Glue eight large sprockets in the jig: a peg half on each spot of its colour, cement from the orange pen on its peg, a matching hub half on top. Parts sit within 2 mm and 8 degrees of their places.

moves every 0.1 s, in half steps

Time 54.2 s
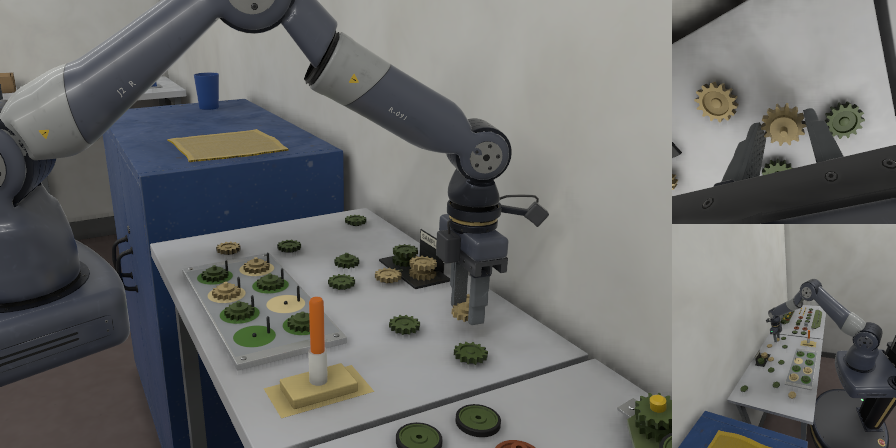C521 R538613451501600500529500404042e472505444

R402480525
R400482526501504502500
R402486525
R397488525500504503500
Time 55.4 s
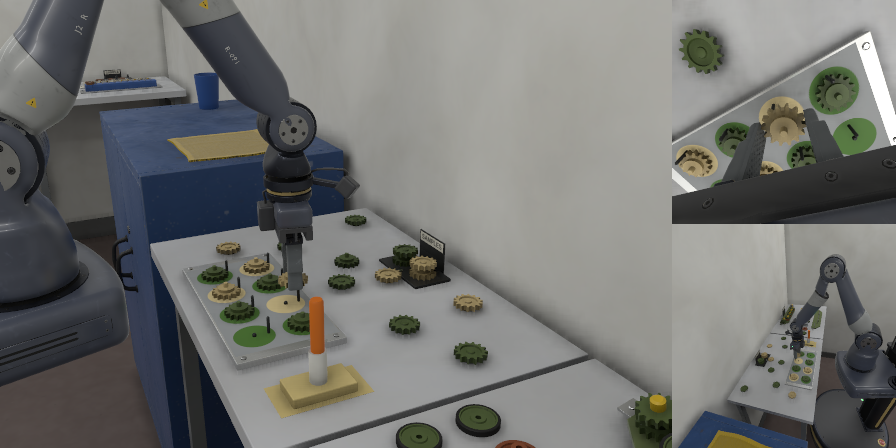C521 R479608467501600500522500402042e441476453

R475508506
R491502501
hold
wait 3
R502500499
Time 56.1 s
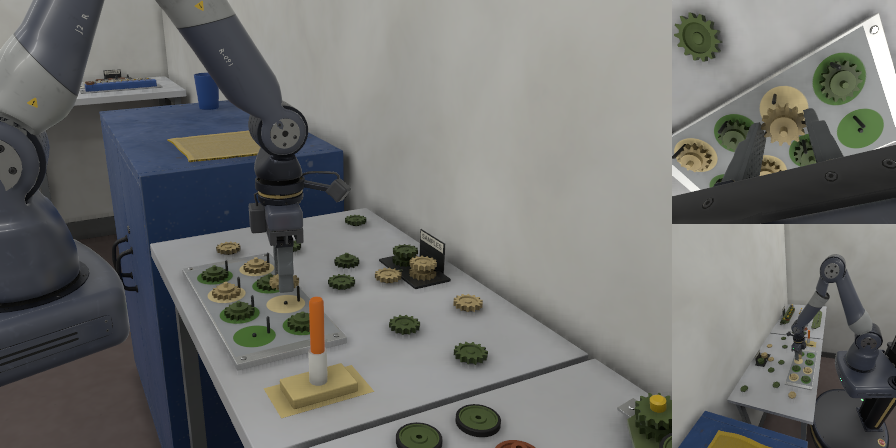C521 R475610468500600500521500402042e441475454

hold
R502500499
R500500500
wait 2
R499508498
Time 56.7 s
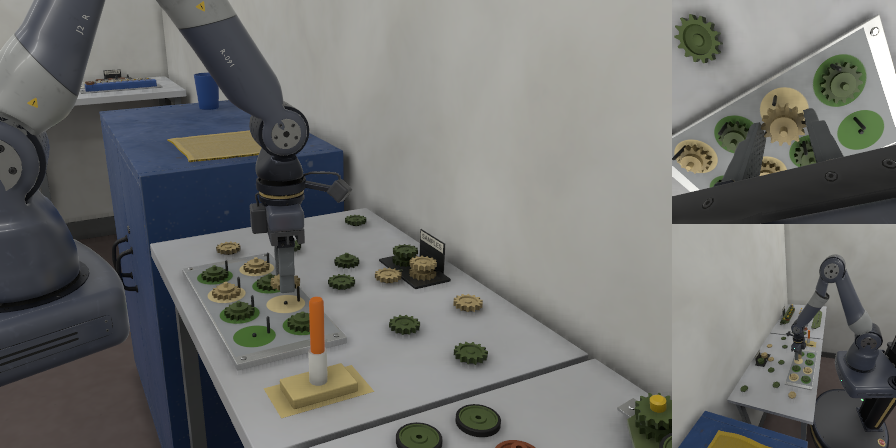C521 R476610468500600500521500402042e441476454

R496518498
R497530500
R500534500
R500526500
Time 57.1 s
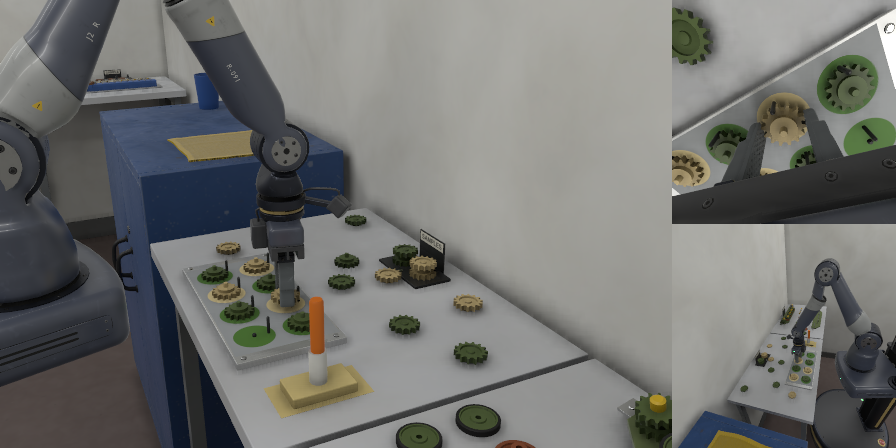C521 R475616468500600500521500402042e445479456

R499516498
R499508498
R500504500500500500512
R500502500
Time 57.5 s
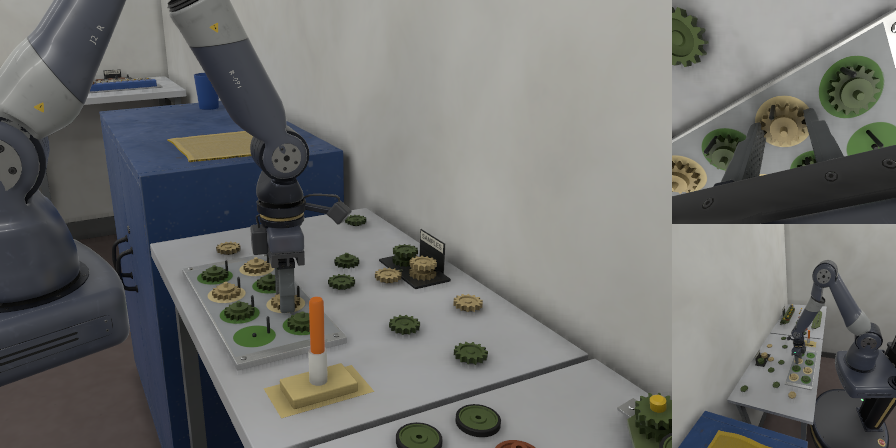C521 R475618468500600500521500402043e447481457

hold
hold
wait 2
R501480502
R507460512
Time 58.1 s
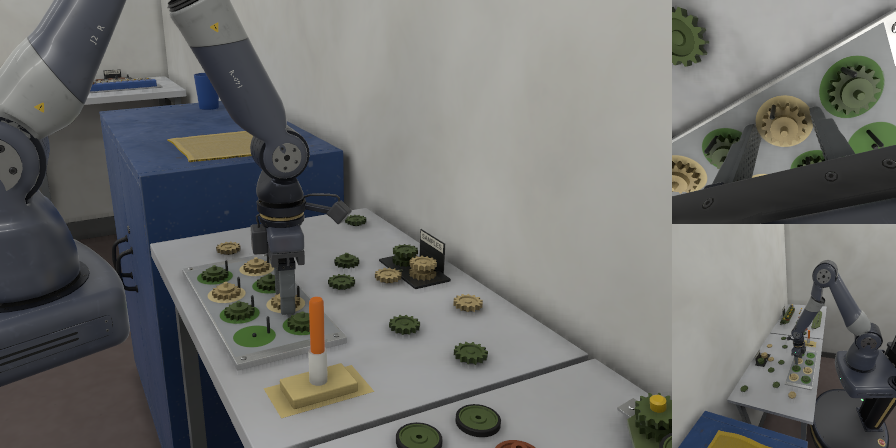C521 R476617468500600500521500402054e446480457

R522456541500496500500
R538464569500492500500
R547476585500490500500
R550484590500490500500
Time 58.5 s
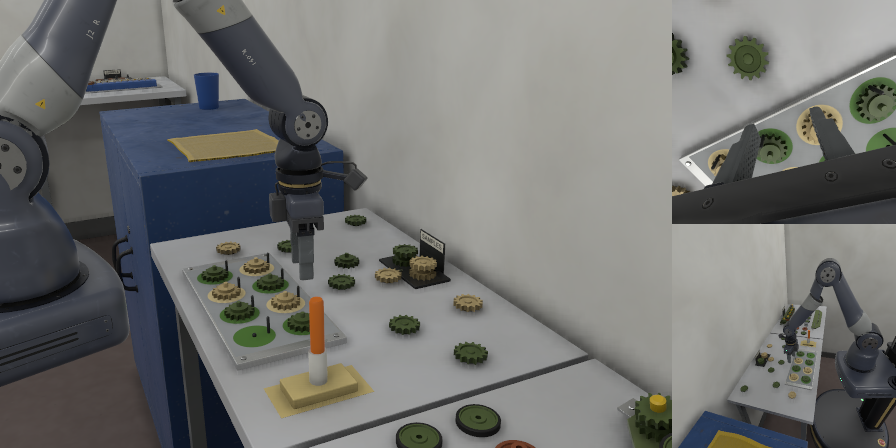C521 R483609481500600500526500403054e443479461

R549492588500490500500
R549498588500490500500
R548510589502490499500
R544520581502490499500
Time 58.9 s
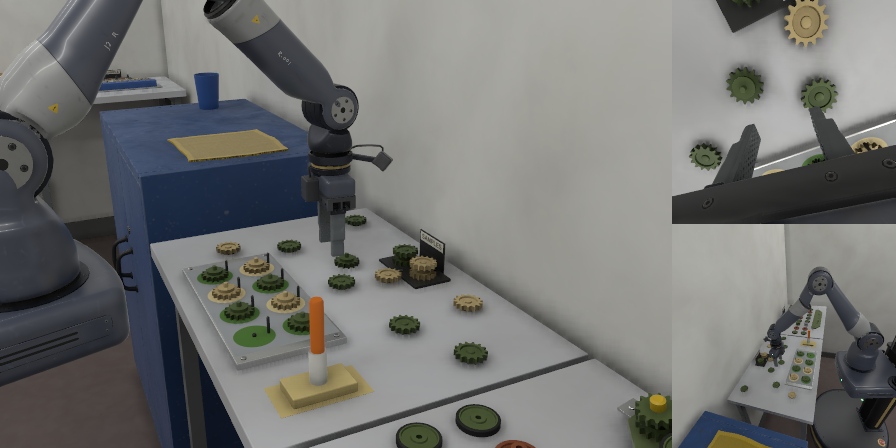C521 R493609500500600499533500406054e447486471

R535530561
R520532535502496499500
R507520512
R501506502
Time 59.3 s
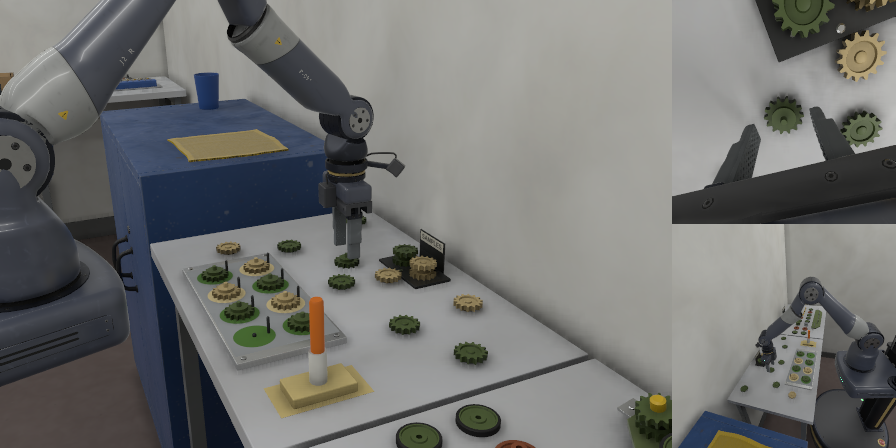C521 R499615510500600500536500407054e452494477

hold
R499498498500500500500
hold
R499500498
R499514498
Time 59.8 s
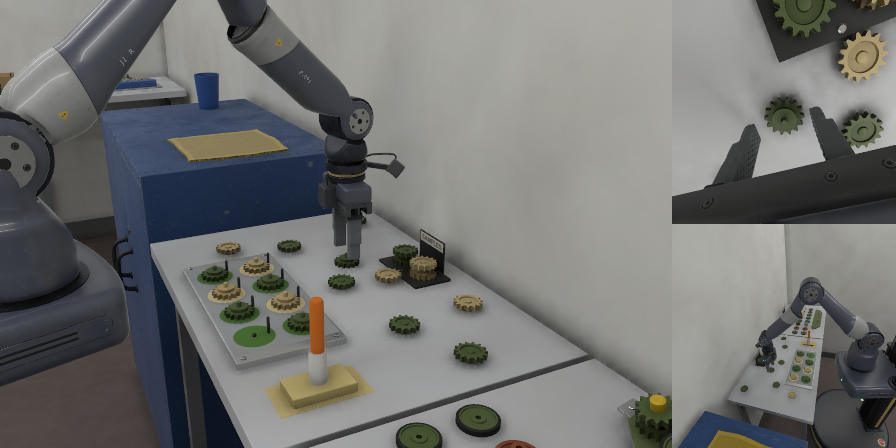C521 R499615510500600500537500407054e452494477

R499528498
R499524498
R499512498500500500460
R500504500500500500460
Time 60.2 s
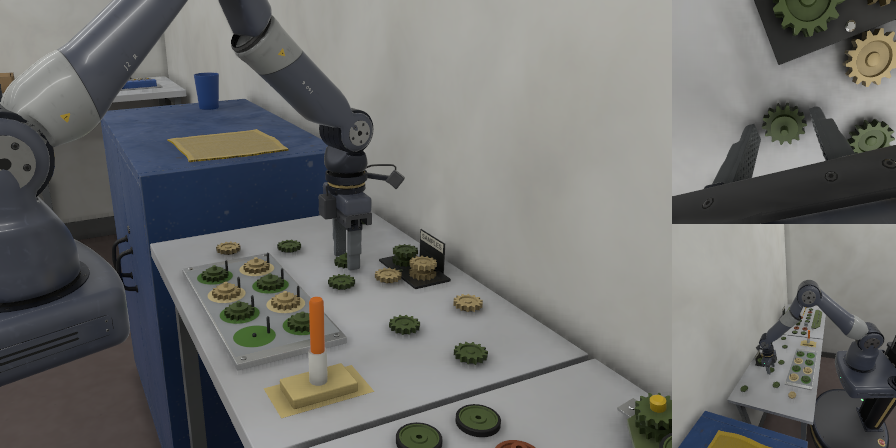C521 R499620510500600500537500407054e454497478

R499504498500500500460
R499502498500500500460
R499502498500500500490
R499502498500500500490
R499502498500500500490
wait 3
R493484488
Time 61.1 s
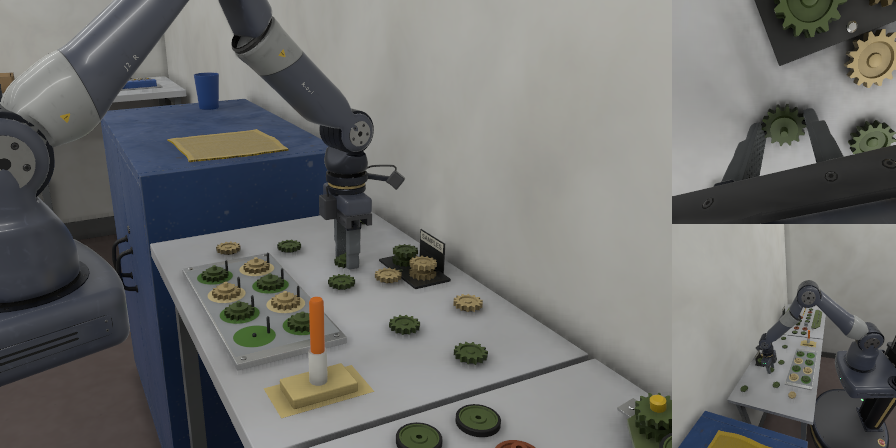C521 R498620510500600500537500407042e454497478

R486466471500502500500
R474456447502504499500
R462460424500506500500
R458468412500506500500
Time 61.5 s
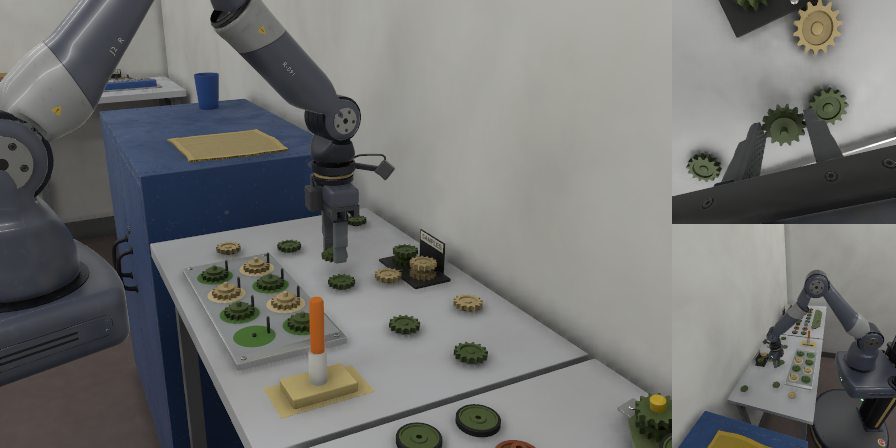C521 R492612497501600500534500406042e449488471

R456476409500506500500
R455480411498506501500
R456484409498506501500
R456488409500506500500
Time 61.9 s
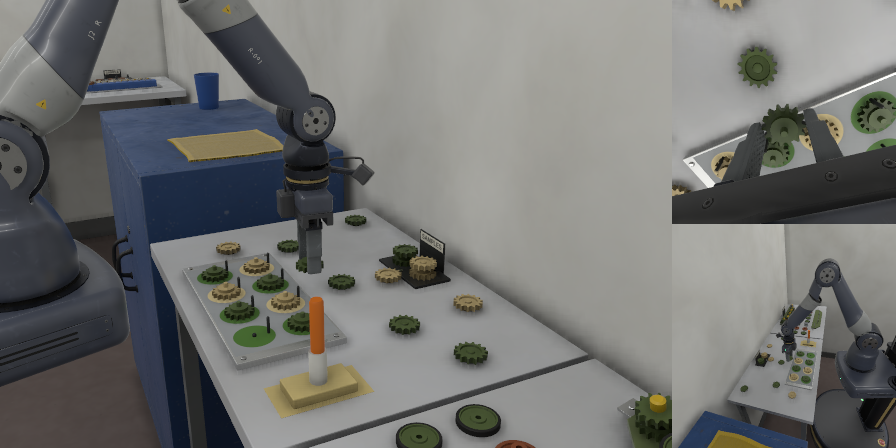C521 R483608477500600500529500404042e443479460

R455490407500508500500
R454494410498508501500
R454498410498506501500
R456500409500506500500
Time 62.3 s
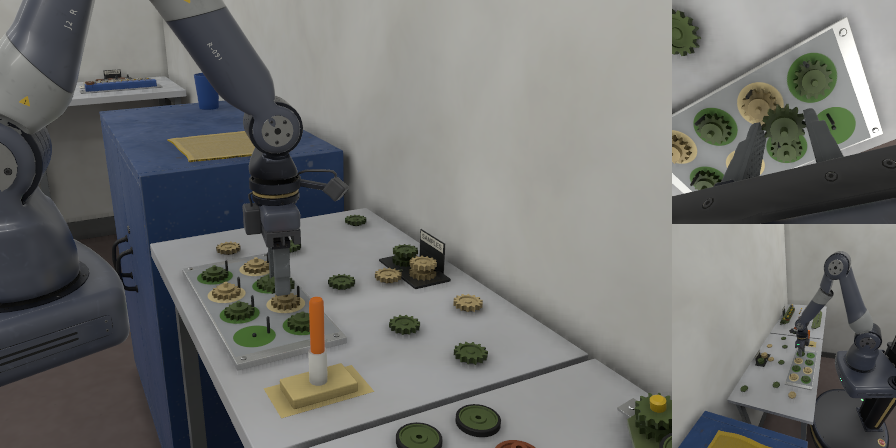C521 R473607458500600500524500403042e438473449

R457504410500506500500
R464512430498504501500
R476516453498504501500
R488512477
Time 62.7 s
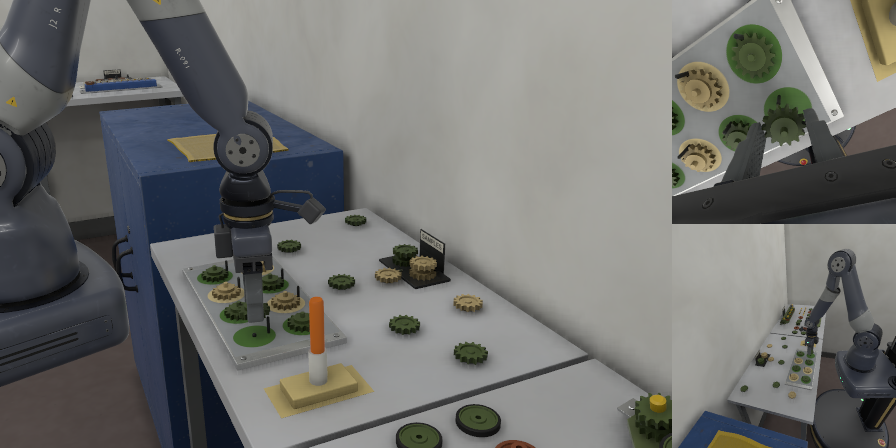C521 R467610444500600500521500402042e438472441

hold
hold
hold
R502506499500498500500
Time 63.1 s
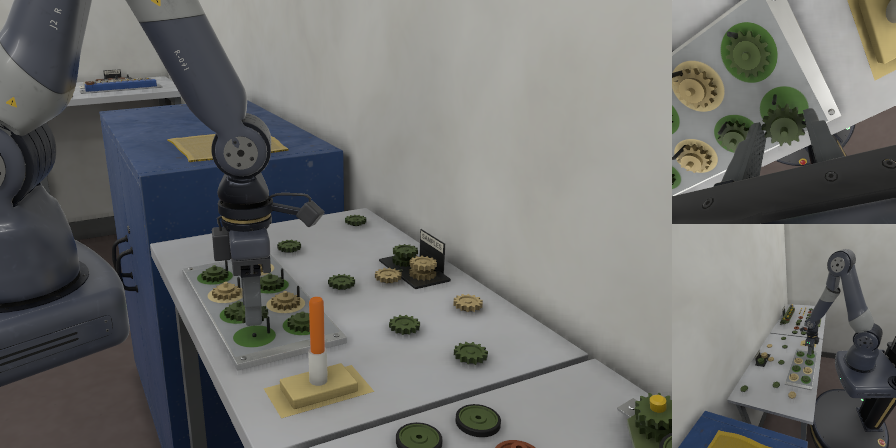C521 R467610444500600500521500402042e438472441

R502516499
R501528502
R501534502
R500526500
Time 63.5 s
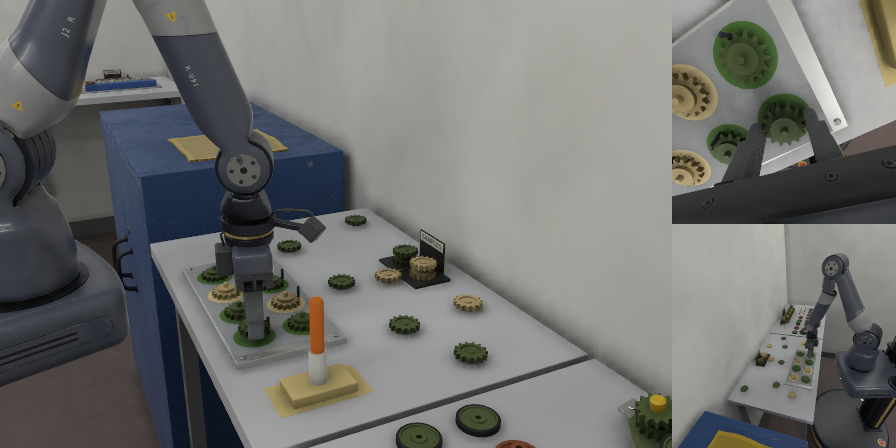C521 R467616444500600500522500402042e444476442

R500516500
R500508500
R500504500500500500512
R500502500
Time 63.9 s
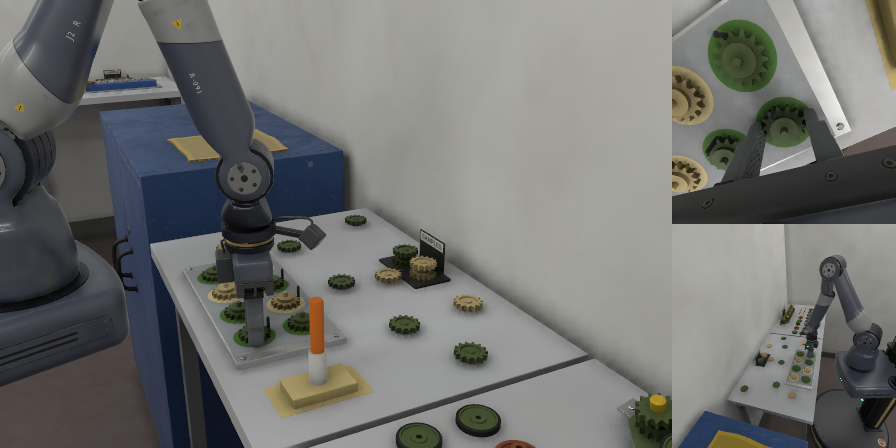C521 R467618444500600500522500402047e446478442

hold
hold
hold
hold
R500478497500498500500
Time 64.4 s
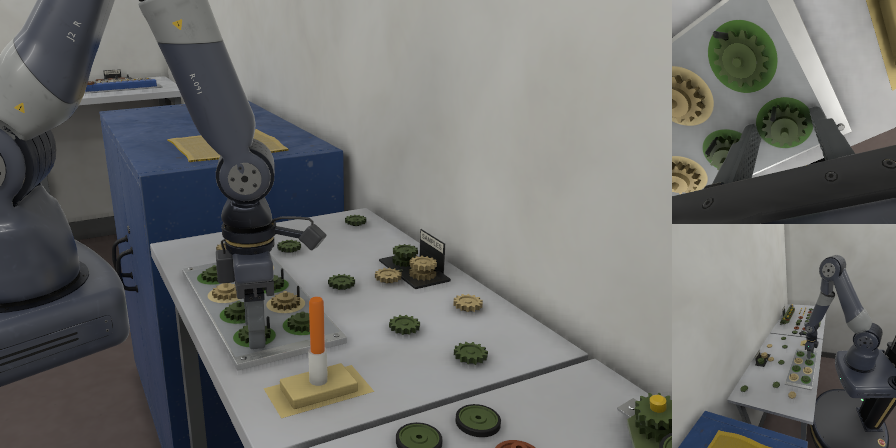C521 R467618444500600500522500402054e447478442

R502454496500496500500
R509430486500492500500
R520414476500490500500
R530412463500488500500
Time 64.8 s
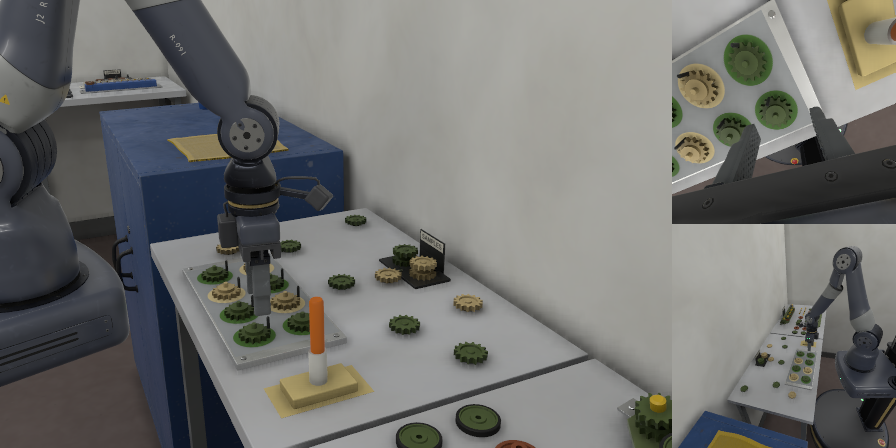C521 R470602441500600500528500404054e433469439

R537422453500488500500
R548434440500488500500
R555444433500488500500
R559460428500488500500
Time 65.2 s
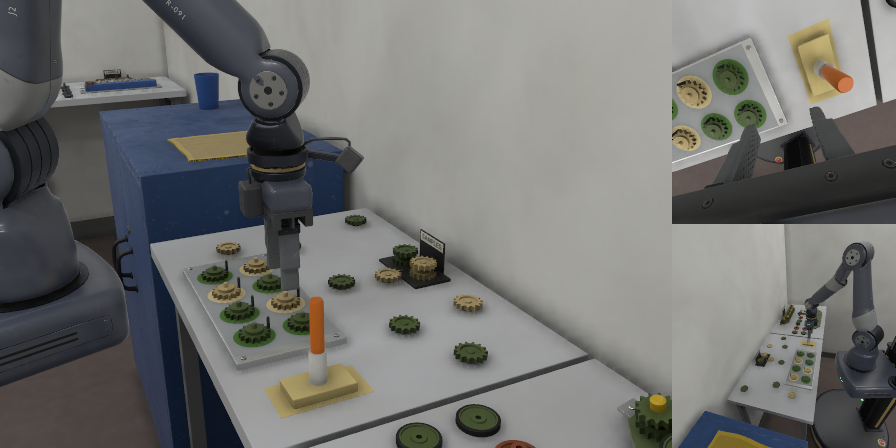C521 R481588427500600500537500407054e425466434

R560476426500488500500
R546498441500490500500
R531512460497494500500
R516510481497496500500
